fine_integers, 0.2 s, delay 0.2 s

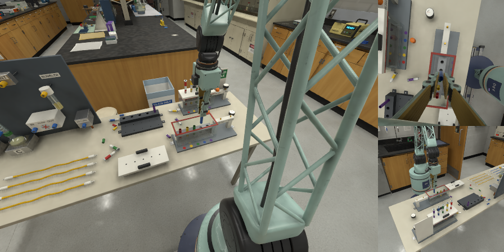R 526 -183 197, 0 1 -100, -98 17 0, 14. Base. Camera 51 170 682, 61 -35 -71, -50 -87 0
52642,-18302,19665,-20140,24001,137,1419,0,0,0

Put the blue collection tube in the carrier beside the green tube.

52650,-18362,17355,-20208,24042,16,481,7,12,-2
